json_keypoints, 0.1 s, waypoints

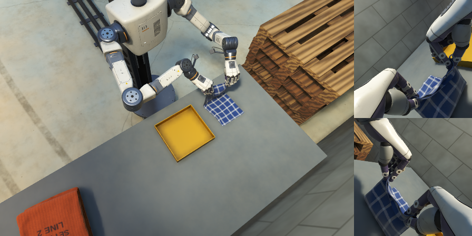R 549 48 940, 29 10 -95, 90 31 31, 0, tips 15 38 125, 26 48 125, 9 51 127, -10 43 56, -22 41 51. L 587 166 943, 24 -18 -95, -77 56 -30, 0, tips 14 -39 125, 19 -52 126, 4 -51 126, -13 -47 121, -28 -49 109. Base. Camera 878 -531 2006, -28 29 -91, 68 73 2
{"right": {"points": [513.6, 36.2, 1053.9, 539.6, 44.8, 936.6, 557.6, 51.0, 942.8], "thumb": [14.6, 38.2, 125.2], "index": [25.7, 47.5, 124.8], "middle": [8.6, 51.3, 126.6], "ring": [-10.0, 43.0, 55.8], "little": [-21.7, 41.3, 50.7]}, "left": {"points": [557.6, 187.9, 1057.8, 578.8, 171.9, 940.4, 594.3, 160.7, 946.4], "thumb": [13.7, -39.1, 125.4], "index": [19.1, -52.2, 126.1], "middle": [4.0, -51.1, 125.6], "ring": [-12.9, -46.7, 121.2], "little": [-27.9, -48.7, 108.8]}, "base": [0.0, 0.0, 0.000]}

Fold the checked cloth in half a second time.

{"right": {"points": [519.4, 33.3, 1049.3, 548.4, 42.4, 932.8, 566.3, 48.3, 939.4], "thumb": [17.8, 62.1, 115.2], "index": [20.8, 37.9, 121.0], "middle": [4.6, 39.0, 119.4], "ring": [-10.1, 43.2, 55.7], "little": [-21.3, 41.3, 50.7]}, "left": {"points": [564.6, 185.1, 1055.5, 588.5, 168.1, 938.7, 603.9, 157.1, 945.2], "thumb": [17.8, -63.5, 115.8], "index": [19.4, -37.3, 120.2], "middle": [4.0, -44.7, 122.9], "ring": [-12.8, -47.6, 121.1], "little": [-27.6, -49.5, 109.2]}, "base": [0.0, 0.0, 0.001]}
